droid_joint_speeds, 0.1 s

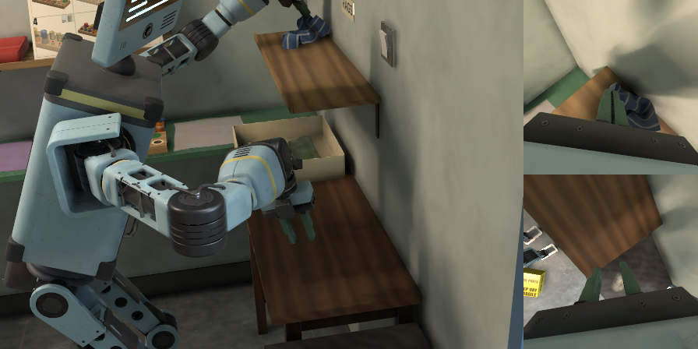R joints 116 63 -95 127 -106 80 -5, 451 -272 171, 27 -1 -96, 91 -33 26, 33. L joints 115 48 -42 55 -142 95 22, 639 614 434, 49 38 -78, 58 -82 -3, 2. Torso joints 433. Base. Camera 252 -1578 994, 8 89 -45, 99 -13 -8

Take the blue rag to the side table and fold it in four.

[0.00, 0.00, 0.00, 0.00, 0.00, 0.00, 0.00, 0.70, -0.04, 0.17, 0.09, 0.55, 0.15, 0.12, 0.01, 0.98, 0.000, 0.000, 0.000, 0.00]
